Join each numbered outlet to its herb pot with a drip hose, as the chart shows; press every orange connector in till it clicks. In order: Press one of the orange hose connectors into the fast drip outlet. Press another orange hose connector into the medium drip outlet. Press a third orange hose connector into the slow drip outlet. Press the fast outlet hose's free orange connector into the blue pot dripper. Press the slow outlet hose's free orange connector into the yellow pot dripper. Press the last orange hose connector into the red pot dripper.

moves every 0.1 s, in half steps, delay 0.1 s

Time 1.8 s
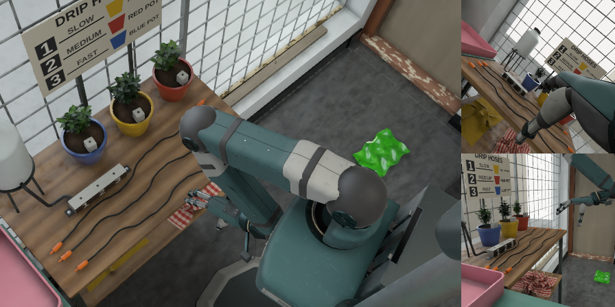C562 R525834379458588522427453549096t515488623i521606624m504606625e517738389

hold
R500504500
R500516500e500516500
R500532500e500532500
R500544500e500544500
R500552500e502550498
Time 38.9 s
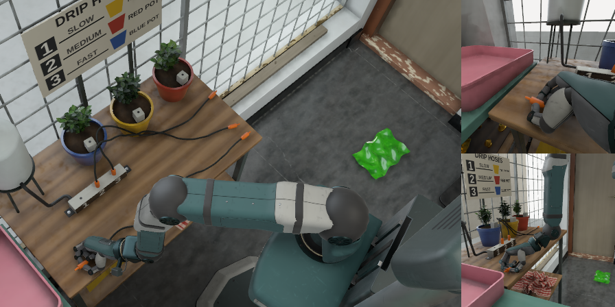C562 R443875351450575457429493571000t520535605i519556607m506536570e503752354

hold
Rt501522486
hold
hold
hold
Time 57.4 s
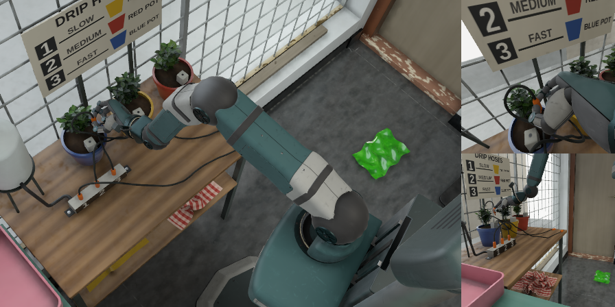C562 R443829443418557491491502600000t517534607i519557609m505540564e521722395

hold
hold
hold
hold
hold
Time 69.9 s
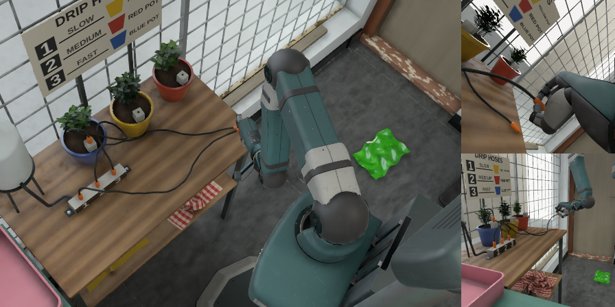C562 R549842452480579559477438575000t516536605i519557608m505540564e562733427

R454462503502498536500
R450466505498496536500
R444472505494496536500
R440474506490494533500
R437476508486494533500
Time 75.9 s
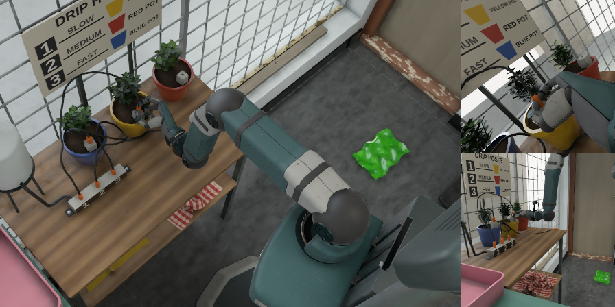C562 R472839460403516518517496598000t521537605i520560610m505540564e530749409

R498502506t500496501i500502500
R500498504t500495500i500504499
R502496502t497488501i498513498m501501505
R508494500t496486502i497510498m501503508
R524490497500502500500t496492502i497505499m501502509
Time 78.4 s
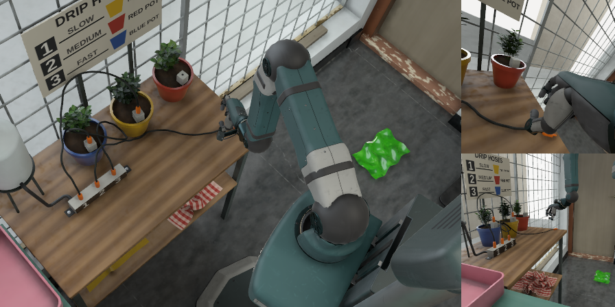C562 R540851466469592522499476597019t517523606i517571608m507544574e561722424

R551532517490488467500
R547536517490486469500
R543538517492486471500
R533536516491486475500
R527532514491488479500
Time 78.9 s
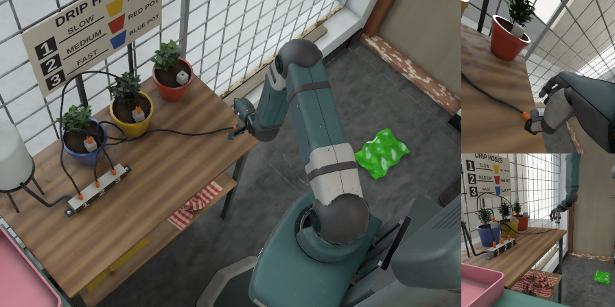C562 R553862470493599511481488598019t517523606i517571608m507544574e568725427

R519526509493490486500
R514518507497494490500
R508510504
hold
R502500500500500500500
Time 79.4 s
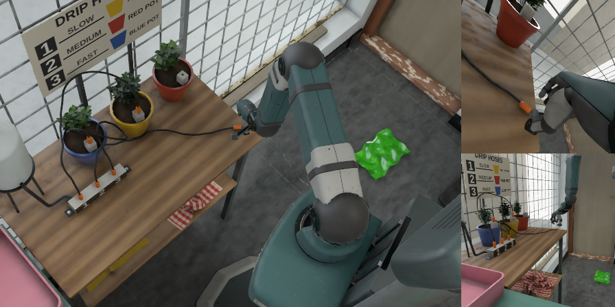C562 R556866471501600508476493597019t517523606i517571608m507544574e569728428

hold
hold
hold
R496508502494498498500t500502500i500498499
R492516502486496495500t501510497i502490496m500500498
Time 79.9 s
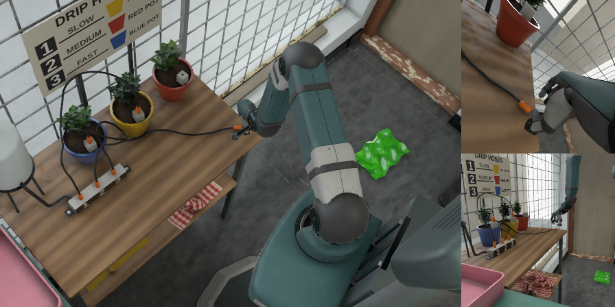C562 R556867471501600506475495597019t517523606i517570607m507544574e569729428

R492520502484496495500t500503499i500496499m499500500
R492522502484498495500t501512496i502490496m500500498
R494526500488498497500t500498501i500500501m500500501
R496526500494498498500t500506499i501493498m500500498
R495514510500494496500t500495503i499505504m500500502
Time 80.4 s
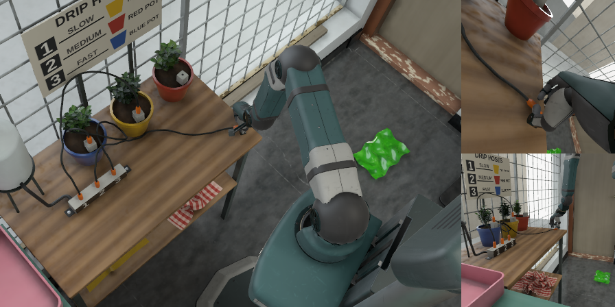C562 R555873471505600494472507596006t517531605i518561605m506543573e568733428

R493504518502490494500t500496502i499505503
R488500525502486492500m500500502
R486500531505482490500
R484500535505480490500
R484498535505480490500
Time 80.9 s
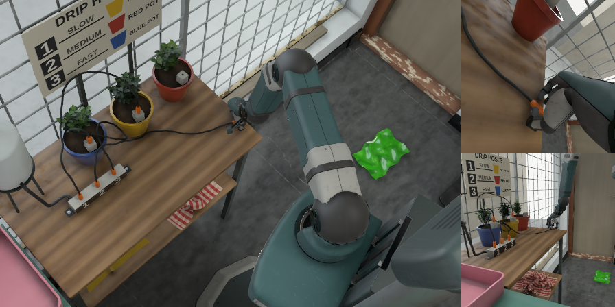C562 R552874479514599498459507591012t517528606i518566608m506543574e567736428

R482498533507480488500
R480500533507478488500
R482500531507480490500
R483500525506484492500
R485500519504488494500
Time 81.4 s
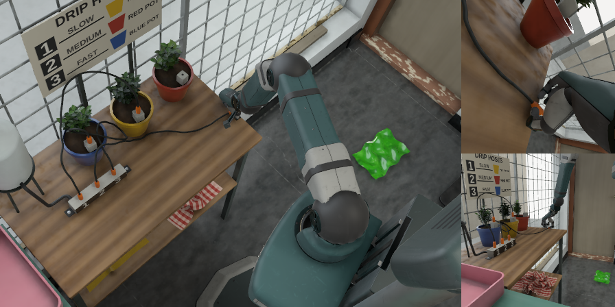C562 R547874488523597507444507583012t518527606i518566608m506543574e564739428

R489498515504490494500
hold
R498500502
R500502500500500500500
hold
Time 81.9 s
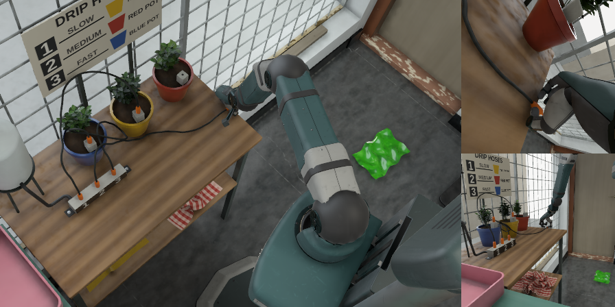C562 R546874490525596510440507580012t518527606i518566608m506543574e564740428

R500500500
hold
R500500500502498500500t500505500i500495500
R500502500508494498500
R500506498516490497500i501495500
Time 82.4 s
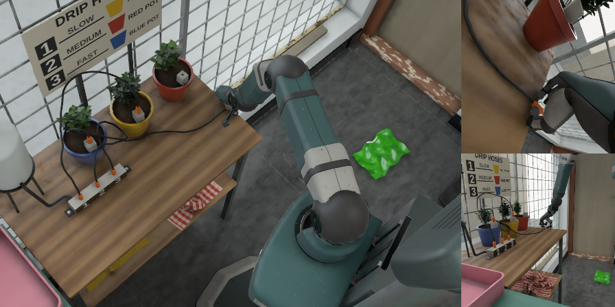C562 R546874490525596513439505579007t517531607i518563608m506543574e564741428

R502508498520488497500t500502500i501495500
R502506500520488495500i501495500
R502506498512492497500t500502500i500495500
Rt500502498i500496498m500500499
R502506498500500500500t501512493i502488492m500500497
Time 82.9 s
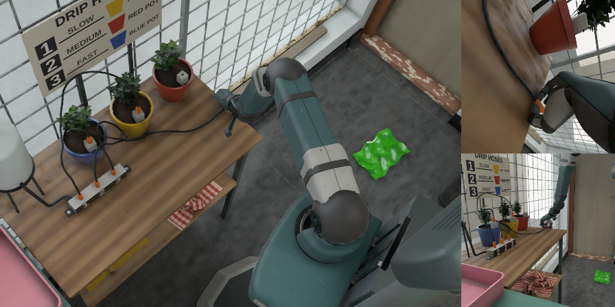C562 R546874491526592528433497574003t517533606i518558608m506543574e563743428

Rt503520487i504481486
Rt503522487i505480486m500500497
Rt503523487i505478485m500500497
Rt503522488m500500497
Rm500500497
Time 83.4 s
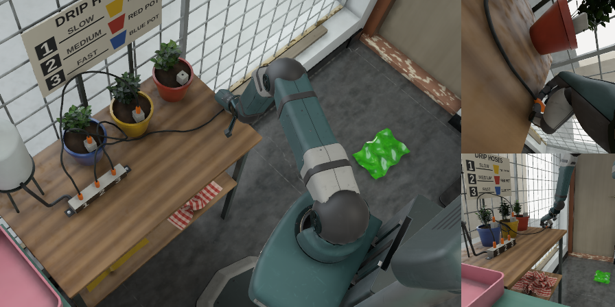C562 R546875491526592528433496574000t518536605i519557607m506543569e563743428

Rm499497495
hold
hold
hold
hold
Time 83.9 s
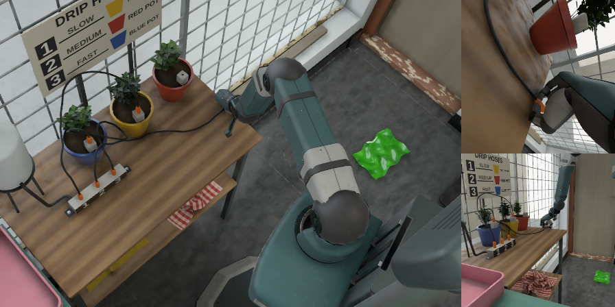C562 R546875491526592528433496574000t518535605i519557607m506541564e563743428

hold
hold
hold
hold
hold
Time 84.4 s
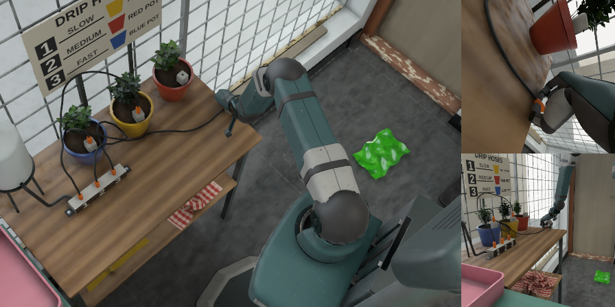C562 R546875491526592528433496574000t518535605i519557607m506541564e563743428

R500482500502502502500
R500460500504504506500
R500454500509508511500
R502460498513512517500
R500464498515516521500
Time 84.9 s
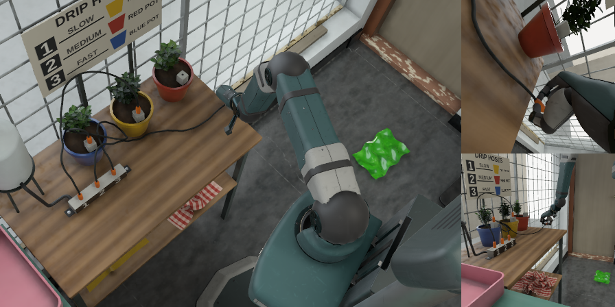C562 R546866490520592533438486577000t518535605i519557608m506541564e564736428

R500462500517516525500
R500462498516516527500
R500460498516516527500
R500460498516514527500
R500462496518512529500
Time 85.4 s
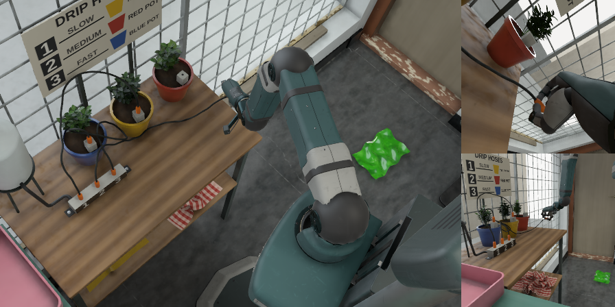C562 R545855490503589545457460581000t518535605i519557608m506541564e565732427

R498462496516512529500
R498460498514512531500
R496460500514510533500
R494460498512508533500
R490460497510508533500
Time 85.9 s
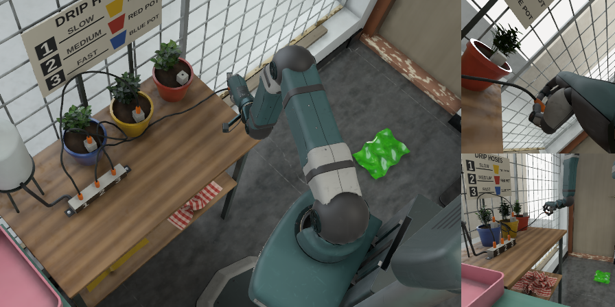C562 R544843490483580557480440578000t517535605i519557608m506541564e565731427

R488460499506506534500
R486460499502506534500
R482458499500504536500
R478460499496504536500
R476466503492504534500
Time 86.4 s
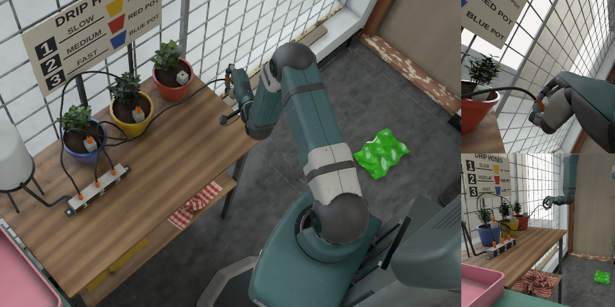C562 R538831490461570560506437577000t517535605i519557608m506541564e564726426

R474472506490502533500
R471478510488502533500
R469484514488502533500
R467488516488502533500
R465494520486502533500
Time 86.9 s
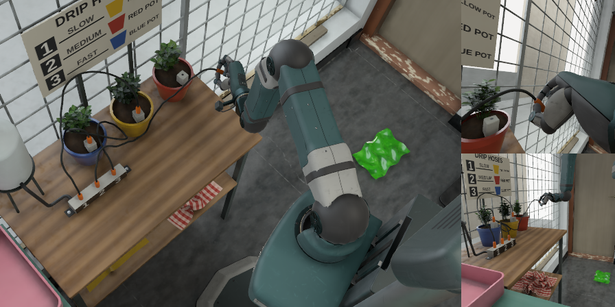C562 R529825493441560554526451583000t517535605i519557608m506541564e561723425

R465498522484502533500
R465500524484502531500
R464504526486502531500
R464508526484504531500
R464508528484504531500
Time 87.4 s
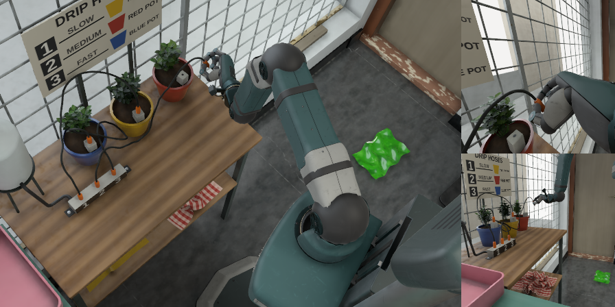C562 R519826500426547548540474588000t517535605i519557608m506541564e557727424

R464508526484504529500
R469508524486504527500
R473508522489504523500
R477506519489502517500
R483504513491502512500
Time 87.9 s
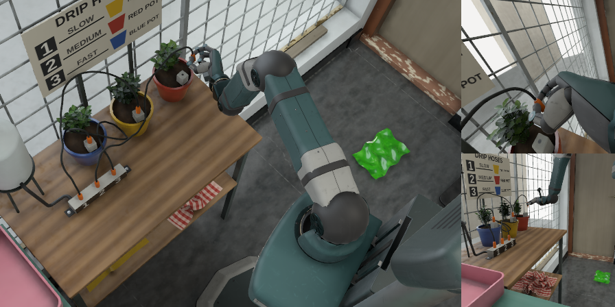C562 R510827506417534545546496588000t517536605i519557608m506541564e554733424

R490502507495502510500
R496500504
hold
hold
R502500500
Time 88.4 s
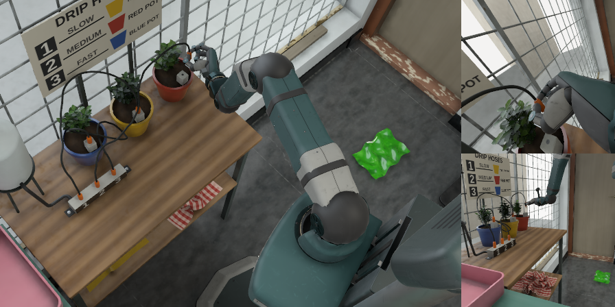C562 R508828507416531545547500588000t517536605i519557608m506541564e554734424

hold
hold
hold
hold
R500500500498500500500
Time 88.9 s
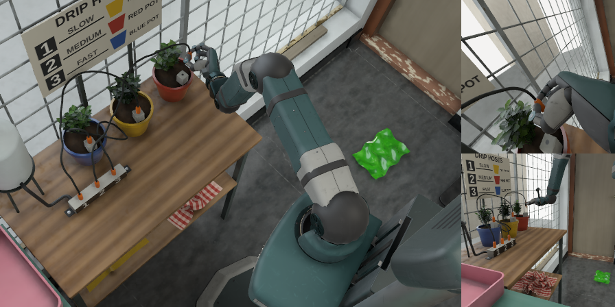C562 R508828507416531545547499588000t517536605i519557608m506541564e554734424

hold
hold
hold
hold
R495504486502498502500
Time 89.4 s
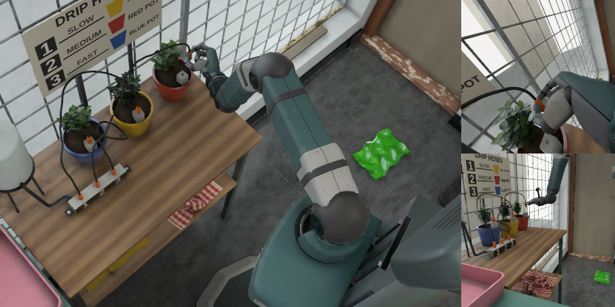C562 R508828507416531545547500588000t517536605i519557608m506541564e554734424

R488508473504496504500
R484510467506496506500
R484510465506496506500
R486514471504496504500
R489516481504498502500
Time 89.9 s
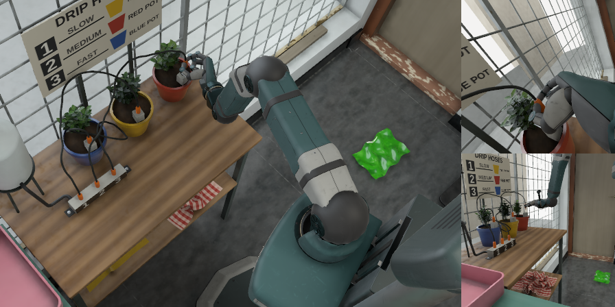C562 R504830499414526543544499590000t517536605i519557608m506541564e551737423

R495516490502498502500
R496516496
R498514500
R500514500
R500514500
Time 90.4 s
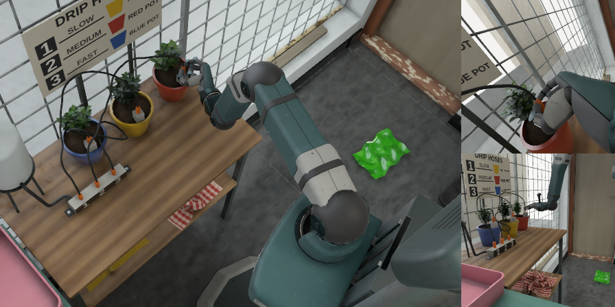C562 R504835498413525543544498590000t518535605i519557608m506541564e550742423

R500516498
hold
hold
hold
hold
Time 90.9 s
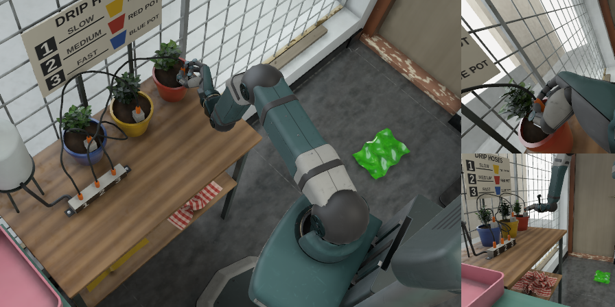C562 R503836498413525543544498590000t518535605i519557608m506541564e550743423

R500510498
R500516498
R500518498
R500522498
R500524496
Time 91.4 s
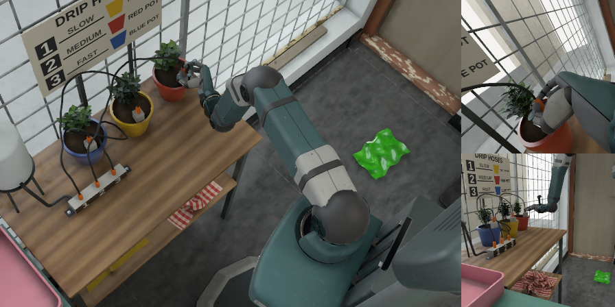C562 R503837498413525543544498590000t519536605i519557608m506541564e550745423

R500522496
R500522496
R500524496
hold
R500522496
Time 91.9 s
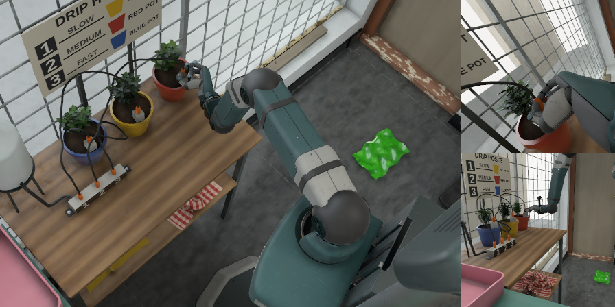C562 R503838498413524543544497590000t520536605i519557608m506541564e550747423

hold
hold
R500514498t500511495i502487493
R502508500t499500500i500499500
R502504502t500498500i500502500
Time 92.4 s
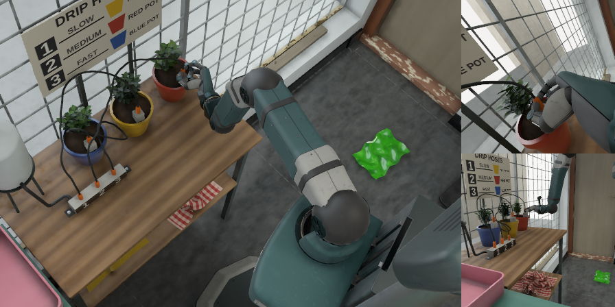C562 R504839498413525543544498590000t521535605i521558608m506541564e550746423

R500498502t499496501i498503499
R502496500t498489500i499511499m500501503
R506494498t497487501i498513499m501501505
R518490493500502500500t497492502i497509500m501501506
R529486486500504500500t498498501i498502500m500501505
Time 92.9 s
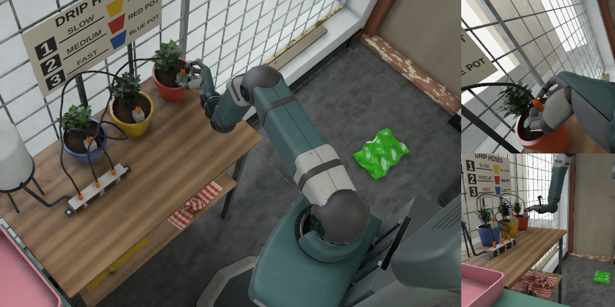C562 R506837497414525543545498590019t518522606i518571607m506541569e551744423

R539482480500504500500t499501500m500502505
R547478477500506500500
R552470473500506500500
R552464473502506500500
R547462477502506500500
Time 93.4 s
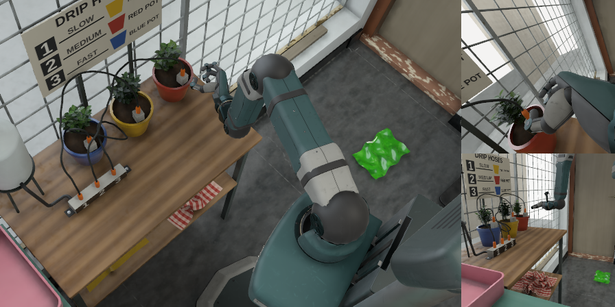C562 R519830490416525548549498587019t517523606i517571608m506543574e556734424

R539464480500506500500
R531470484500504502500
R523478487500504502500
R512488493500502500500
hold
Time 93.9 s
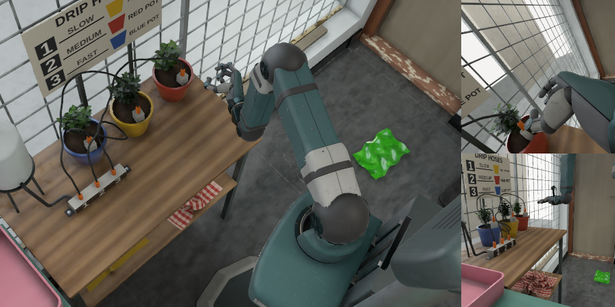C562 R527823487418525552553498585019t517523606i517571608m506543574e559725424

hold
hold
hold
hold
hold
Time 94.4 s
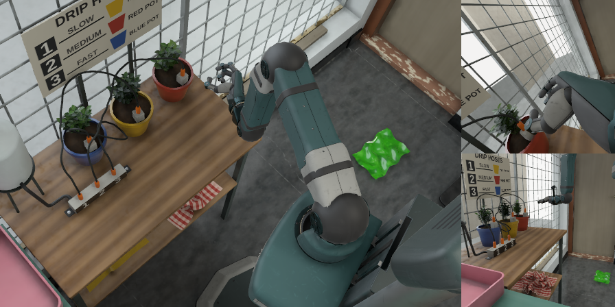C562 R527823487418525552553498585019t517523606i517571608m506543574e559725424

hold
hold
hold
hold
hold
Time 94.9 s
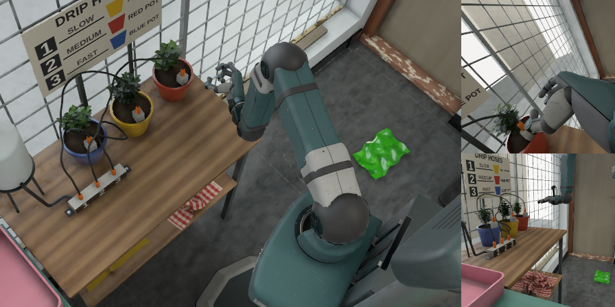C562 R527823487418525552553498585019t517523606i517571608m506543574e559726424

hold
hold
hold
hold
hold
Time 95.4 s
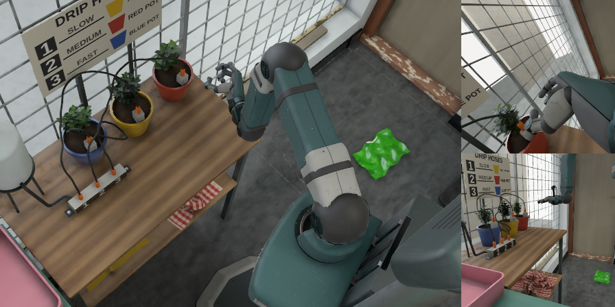C562 R527823487418525552553498585019t517523606i517571608m506543574e559726424

done
